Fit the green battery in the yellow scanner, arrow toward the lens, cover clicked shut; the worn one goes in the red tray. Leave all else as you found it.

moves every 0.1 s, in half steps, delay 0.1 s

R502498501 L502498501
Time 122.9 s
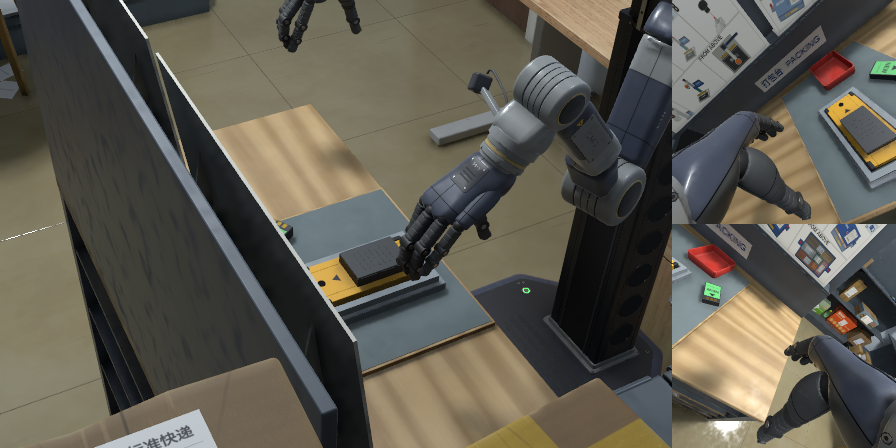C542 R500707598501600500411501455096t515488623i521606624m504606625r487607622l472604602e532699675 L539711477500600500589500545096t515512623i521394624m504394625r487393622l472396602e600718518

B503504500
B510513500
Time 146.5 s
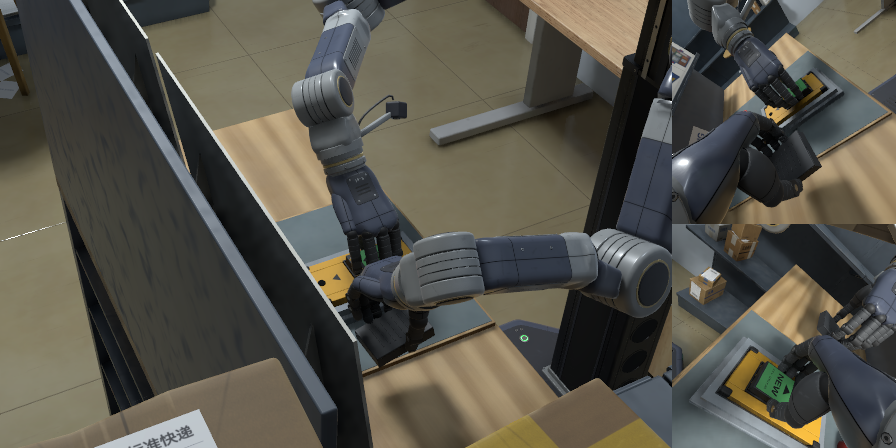C542 R519740502501600499548498413038t515518624i521572626m504572626r488571621l472568609e511695601 L524730461501600501544500410051t516486624i521420626m503420625r488425622l472425609e593710466

R503500503499500502500
hold
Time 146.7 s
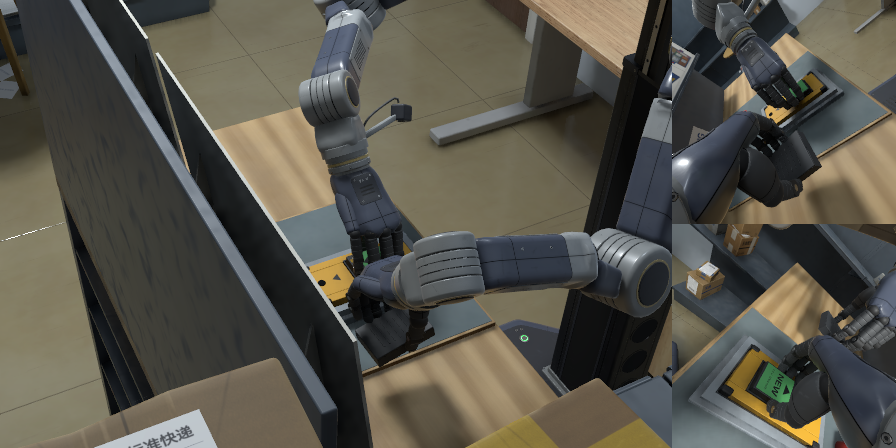C542 R519740502500600498548498413038t515518624i521572626m504571626r488570621l472568609e511695601 L524729461501600501544500410051t516486624i521420626m503420625r488425622l472425609e593710466

hold
Rt500517497i500492499m500494499r500498499
Rt500506500i500497500m500498500r500499500
R502498501t500499500i500501500m500501500r500501500l500501500 Lt500460488m501515496
Rt500498500i500502500m500502500r500502500l500503500
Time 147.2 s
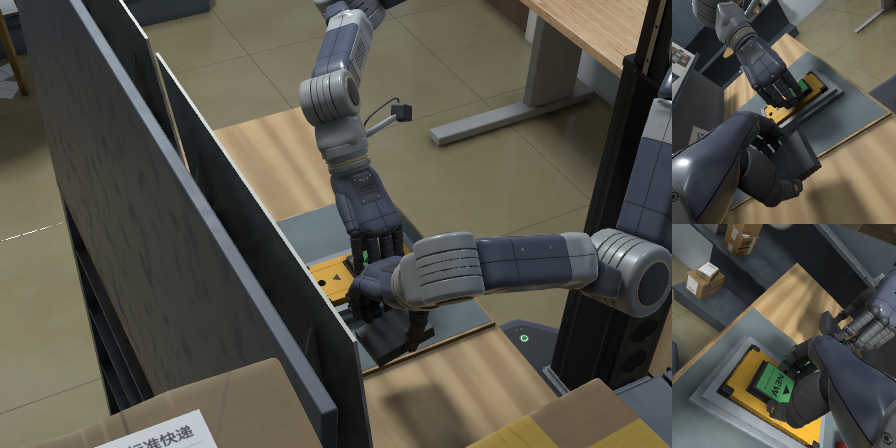C542 R519740502500600498548498413040t515517625i521573626m504572626r488571621l472568609e511695601 L524730461501600501544500410051t515486624i521420626m503420625r488425622l472425609e593710466

R501498502t500497500i500503500m500503500r500504500l500504500
R501492502t500496500i500504500m500504500r500505500l500505500
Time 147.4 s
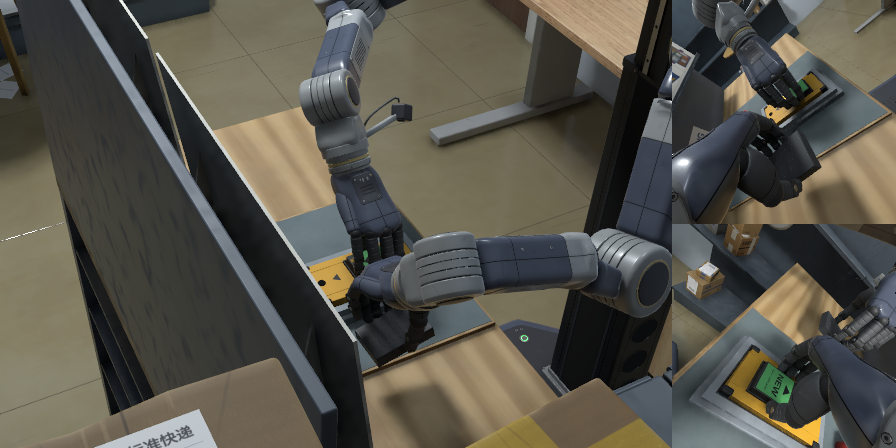C542 R519740502500600499548498413043t515516624i521574626m504573626r488572621l472569609e511695601 L524730461501600501544500410051t514486624i521420626m504420625r488424622l472425609e593710466

R501474502t500490500i500511500m500512500r500513500l500518500
R500458506501504502500t500493500e488478503 L502498506
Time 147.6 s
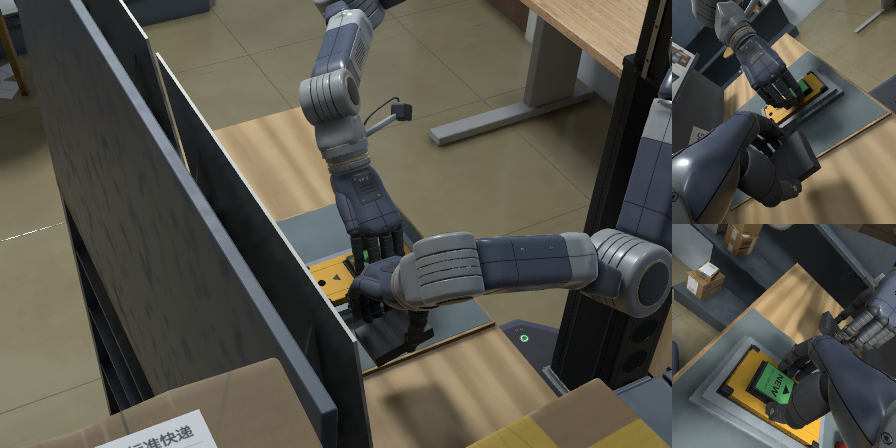C542 R519739502501600499548498413047t515513625i521576626m504576626r488575621l472573610e510694601 L524730461501600501544500410051t514486624i521420626m504420625r488424622l472425609e593710466

R481456530501522502500m500508499e491482536 L502500529499500504500
R459462557500544500500t500500499r500503500e501494566 L498502554496502507500
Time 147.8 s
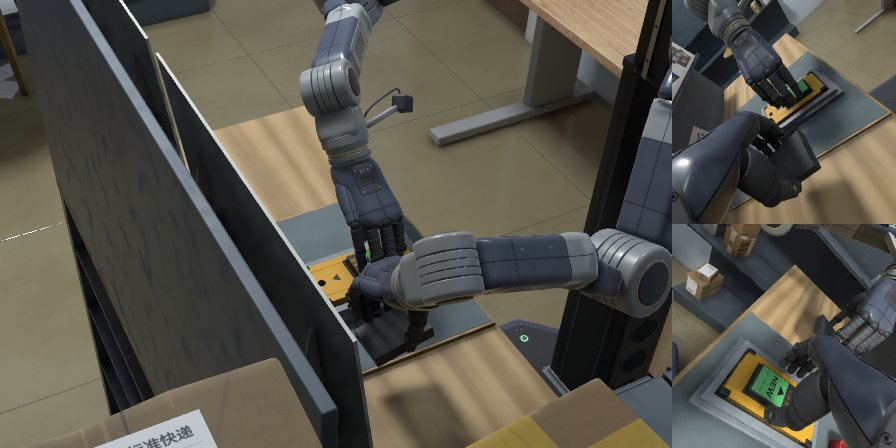C542 R518734504500600499545499411061t515508625i521584626m504584626r488584621l472587610e509691605 L524729462500600501544501410051t514486624i521420626m504420625r488424622l472425609e594711467

R448472574499558498500t500501500e514504583 L497502582494502510500t503460488r500504499
R441482582499564498500e523508585 L496502599495502512500
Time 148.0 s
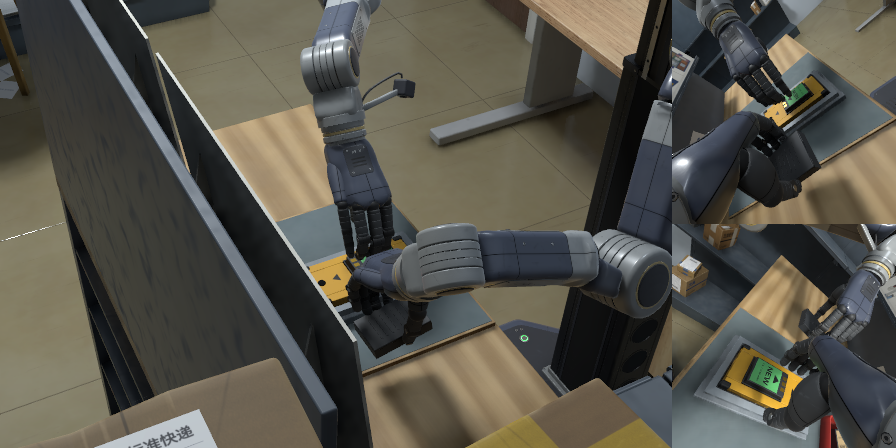C542 R513730510499600499527499404062t515508624i521585626m504586625r488585621l472588609e511692614 L523730469497600499543500410051t514486624i521420626m504420625r488424622l472425609e596714471

R441488582502564499500 L495502603497502513500
R447488572502560499500 L495504603497504513500
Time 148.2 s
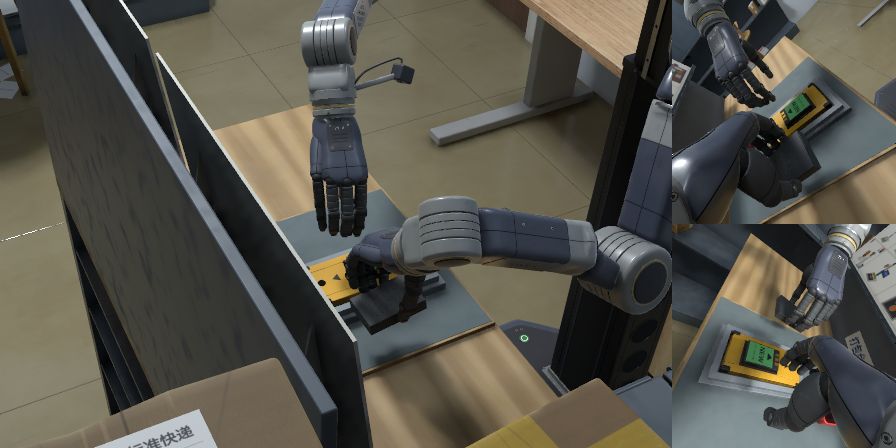C542 R506728520500600499502499400062t515508624i521585626m504586625r488586621l472588609e514693624 L522730480492600497543500410051t514486624i521420626m504420625r488424621l472425609e597718476

R459490555502546499500 L496504599495504514500
R473494536502530499500 L497504588495502514500
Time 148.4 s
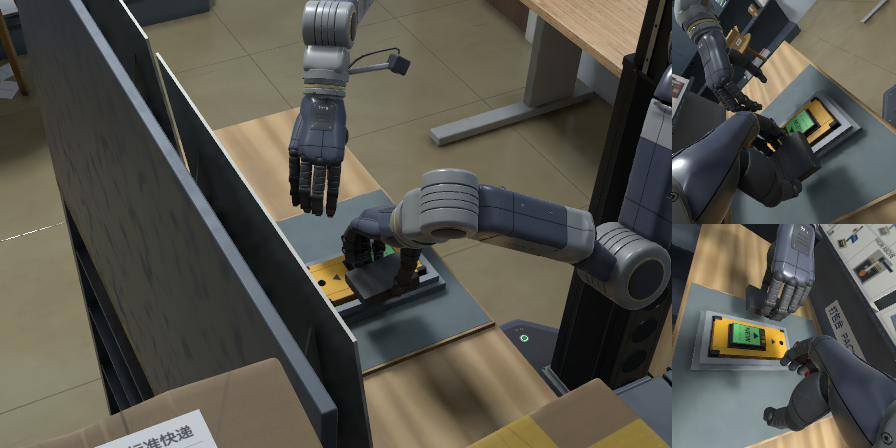C542 R500727527500600499480499402061t515509625i521585626m504586625r488586621l472588609e517694629 L521731491487599495541501409051t514486624i521420626m504420625r488424621l472425609e599721481

R488498518502514499500 L498512563498502509500
R499498504500504500500 L501518535
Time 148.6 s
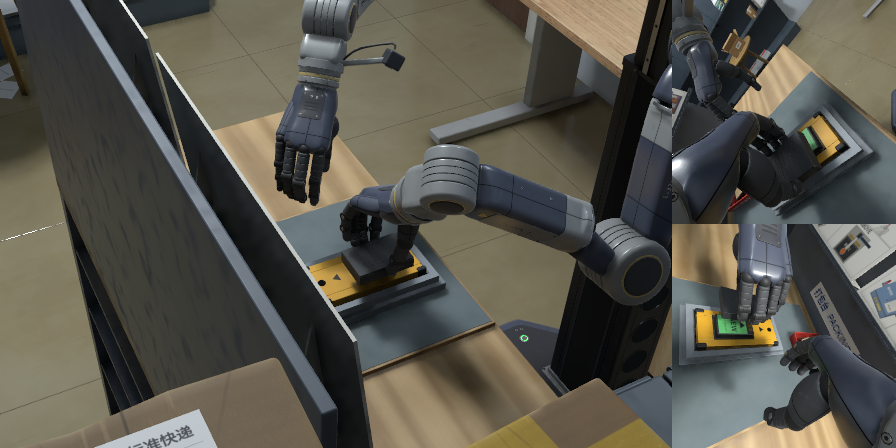C542 R497727531500600500471500404061t515509625i521585626m504586625r488586621l472588609e518695630 L520732500482598494541501409051t514486624i521420626m504420625r488424621l472425609e600722484

L502512514501500502500
R502500499
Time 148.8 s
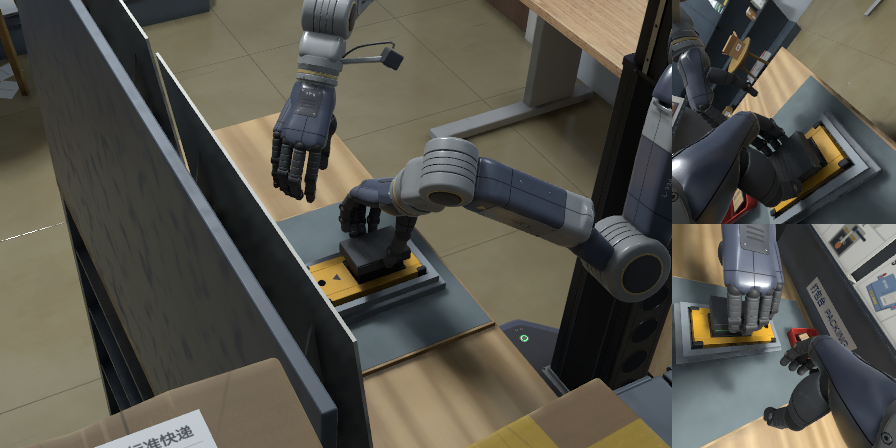C542 R497726531500600499470500405061t515509625i521585626m504586625r488586621l472588609e518695630 L520734503482598494540502409051t514486624i521420626m504420625r488424621l472425609e601723485

hold
hold
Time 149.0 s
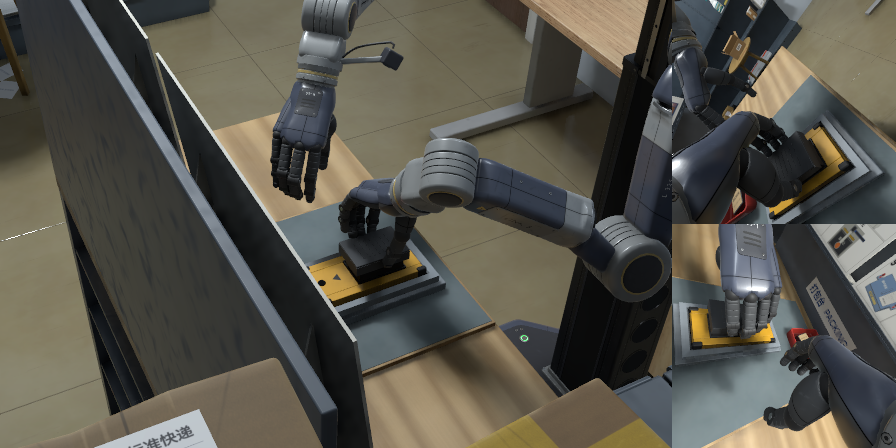C542 R497727531500600499470500404061t515509625i521585626m504586625r488586621l472588609e518695630 L520734503481598494541502409051t514486624i521420626m504420625r488424621l472425609e601723485

hold
Lt504460488
R504498499
L501498498
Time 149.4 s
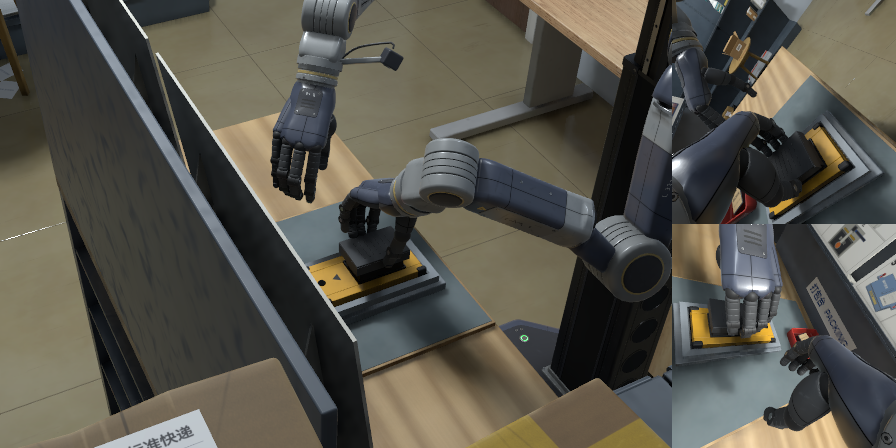C542 R497727531500600500470500404061t515509625i521585626m504586625r488586621l472588609e518695630 L520734503481598494540502409051t515486624i521420626m504420625r488425621l472425609e601723485

hold
hold
